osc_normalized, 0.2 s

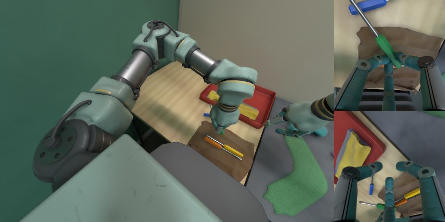R 538 -128 104, 24 17 -96, -95 -15 -27, 31, tips 0 -24 147, 20 11 147, -20 12 147. L 415 38 74, 17 -10 -98, 66 -73 19, 7, tips 0 20 146, 5 -5 146, -6 -5 146. Base. Camera 85 49 481, 49 41 -77, 64 -77 0

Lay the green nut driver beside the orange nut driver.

[0.035, 0.000, 0.000, -0.007, -0.014, -0.007, 0.56, 0.000, 0.000, 0.000, 0.000, 0.000, 0.000, 0.000, 0.000, 0.000, -0.055, -0.078, -0.011, -0.011, 0.001, 0.233, 1.00, 0.000, 0.000, 0.000, 0.000, 0.000, 0.000, 0.000, 0.000, 0.000, 0.000, 0.000, 0.000]
